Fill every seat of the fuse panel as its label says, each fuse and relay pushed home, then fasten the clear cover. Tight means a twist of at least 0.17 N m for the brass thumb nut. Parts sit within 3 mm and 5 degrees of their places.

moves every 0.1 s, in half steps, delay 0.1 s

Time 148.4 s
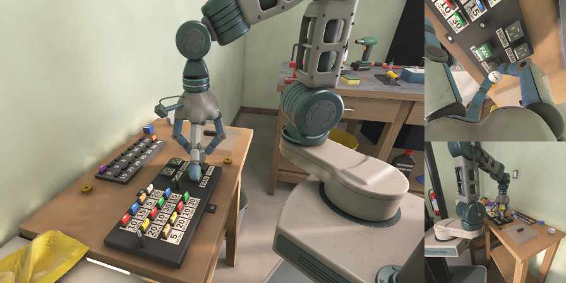C530 R491576372500600500506500600160t500374636i522500656m500627635r479500656e558483375

hold
R500502500500502500500
R500506498502504500500
R500510498502504500500
R500512498
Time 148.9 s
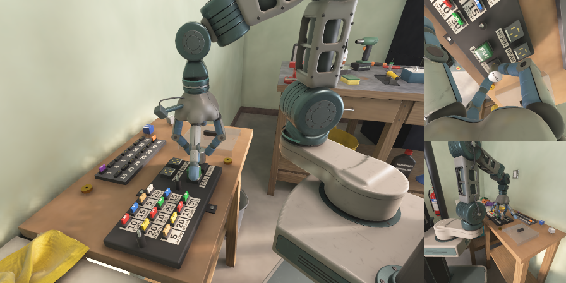C530 R491576372500600501507499600160t500374636i522500656m500627635r479500656e557483375

R500514500
R502516502
R502520500
R500522502
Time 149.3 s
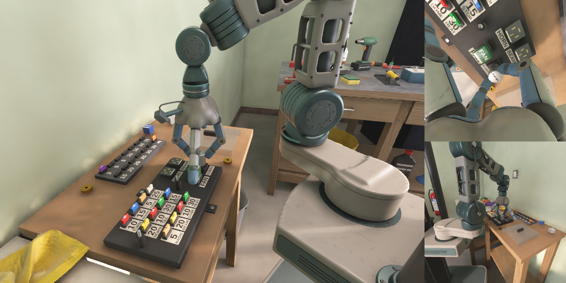C530 R491579372500600501508499600160t500374636i522500656m500627635r479500656e556483375

R500524500
R502528502
R500524502
hold
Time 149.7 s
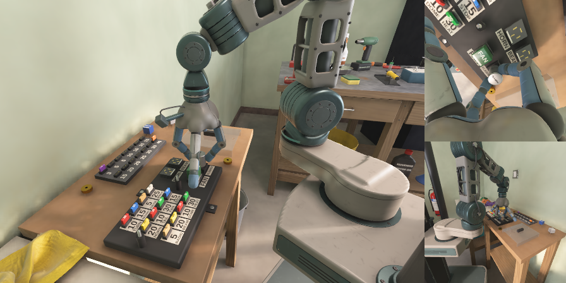C530 R491582372500600501508499600160t500374636i521500655m500627635r479500655e555483375

R502508500
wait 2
R500504500
R500498500
hold
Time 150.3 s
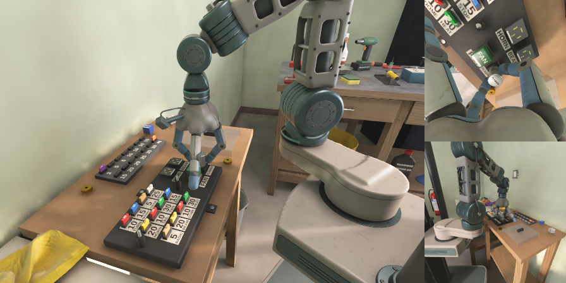C530 R491582372500600501508499600160t500374636i521500655m500627635r479500655e555483375

hold
Ri504500499r497500499
Ri508500499r492500499
hold
Ri509500499r492500499
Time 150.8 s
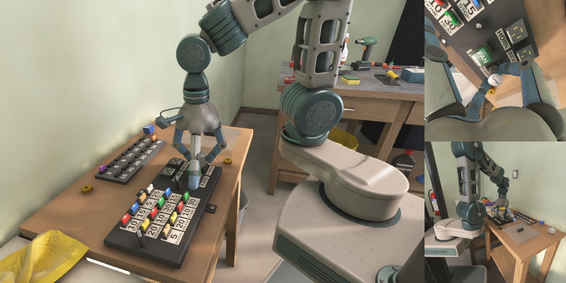C530 R491582372500600501508499600160t500374636i524500655m500627635r476500655e555483375

Ri505500501r495500501
Ri502500502r498500502
Ri499500503
Rr501500502
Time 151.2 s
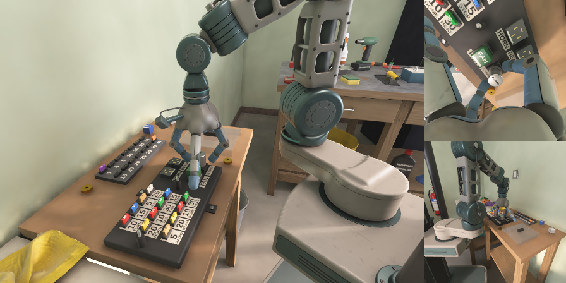C530 R491582372500600501508499600160t500374636i532500655m500627635r469500655e555483375

hold
hold
hold
R500482502
R500466502498498500500
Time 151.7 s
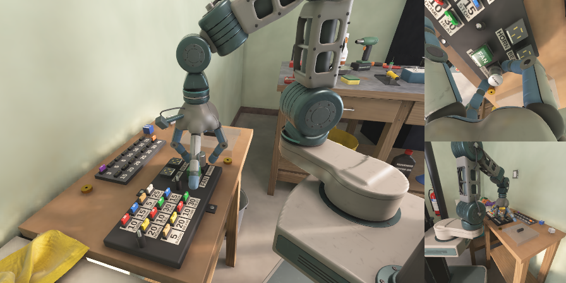C530 R491582372500600501508499600160t500374636i531500657m500627635r469500657e555483375

R500460500
R500464500498498500500
R500478500500498500500
hold
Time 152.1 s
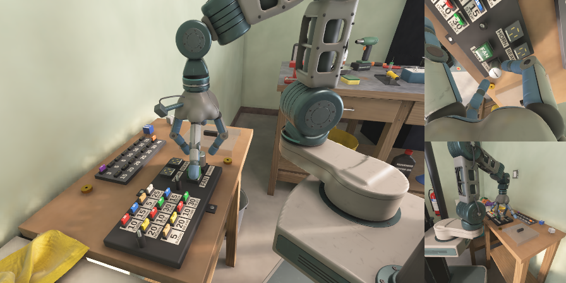C530 R491574372500600500507500600160t500374636i531500657m500627635r469500657e558483375

hold
hold
Ri492500501r508500501
hold
Ri492500501r508500501
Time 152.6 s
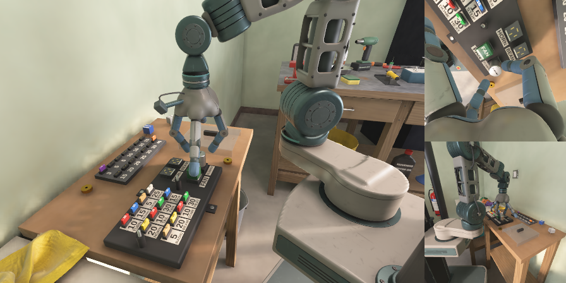C530 R491574372500600500506500600160t500374636i529500657m500627635r471500658e559483375

Ri492500501r508500501
Ri491500500r510500500
Ri489500498r511500498
Ri487500496r513500496
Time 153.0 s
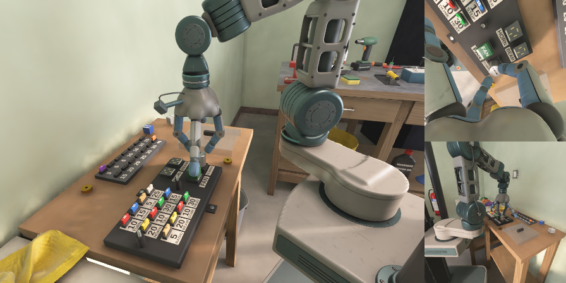C530 R491574372500600500506500600160t500374636i519500659m500627635r481500659e559483375

Ri490500496r510500496
hold
hold
R500504500i497500499
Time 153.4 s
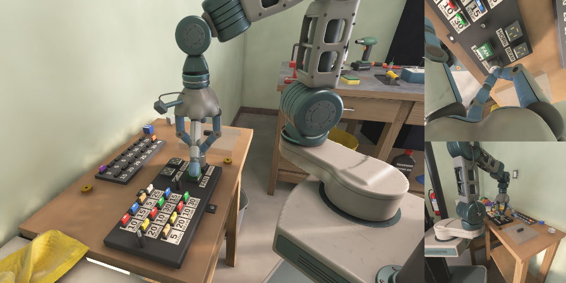C530 R491574372500600500506500600160t500374636i508500656m500627635r492500656e559483375

R500508500
R500514500
R500516500
R500520500i497500499r503500499
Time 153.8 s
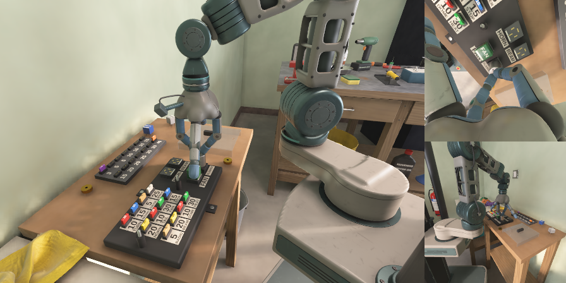C530 R491575372500600500506500600160t500374636i508500656m500627635r492500656e558483375

R500528500i494500498r505500498
R502534500i492500497r507500498
R502532500i490500496r509500497
Ri489500495r511500496
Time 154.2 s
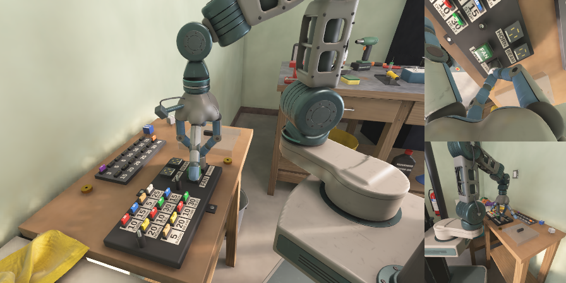C530 R491576372499600500506500600160t500374636i507500655m500627635r492500655e557483375

R500530500i488500495r510500497
R500516500i487500494r511500497
R500500500
R500490500i498500498r502500498
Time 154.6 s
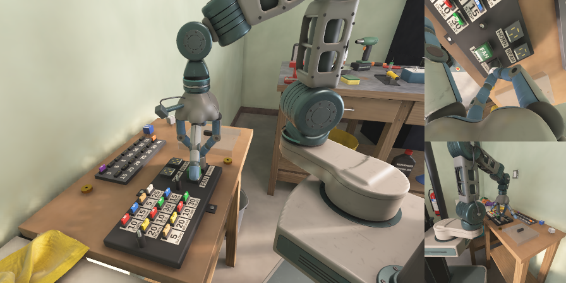C530 R491576372500600500506500600160t500374636i507500657m500627635r493500657e558483375

R500482500i498500498
R502482500
Rr502500498
hold
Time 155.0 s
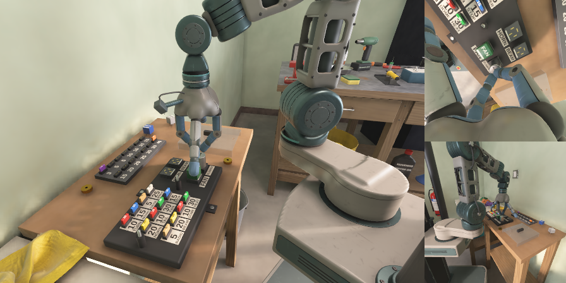C530 R491573372500600500506500600160t500374636i508500656m500627635r492500656e559483375

hold
Ri508500500r492500500
hold
Ri508500500r492500500
Ri508500500r491500500
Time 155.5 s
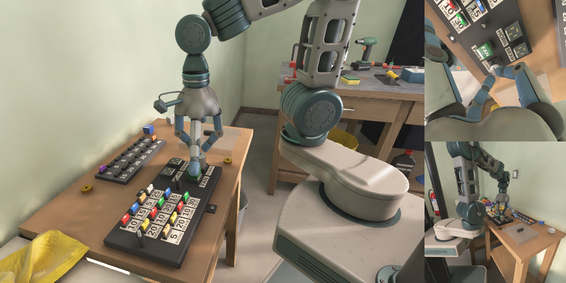C530 R491573372500600500506500600160t500374636i514500656m500627635r486500656e559483375

Ri509500501r490500501
Ri511500501r489500501
Ri511500501r490500501
Rr493500501
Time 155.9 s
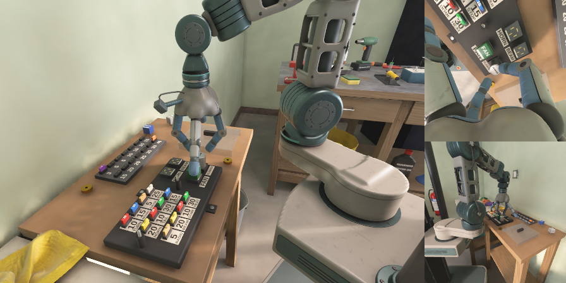C530 R491573372500600500506500600160t500374636i524500657m500627635r475500657e559483375

hold
hold
R500488500
R497478504
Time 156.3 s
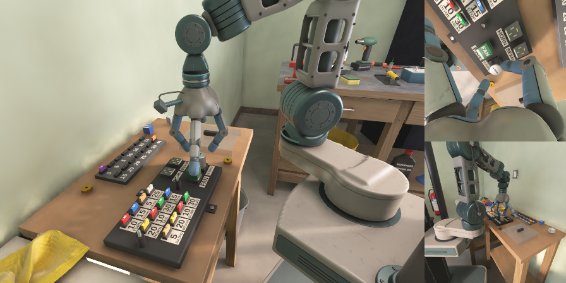C530 R491573372500600500506500600160t500374636i530500657m500627635r470500657e559483375

R479474525500502502500
R458476551500506504500
R437484578500510504500e452504516
R425492596501514506500
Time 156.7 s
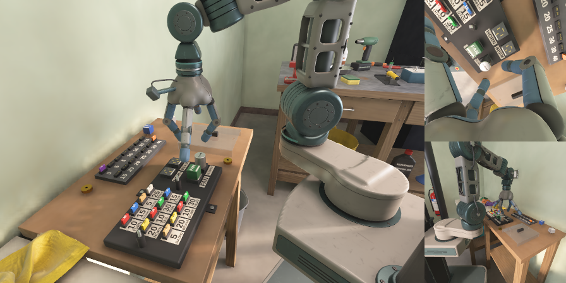C530 R485568379498600500509500600160t500374636i530500657m500627635r470500657e557483375

R420498602501514508500
R418500603501514508500
R418502603503512508500
R416502603503512508500
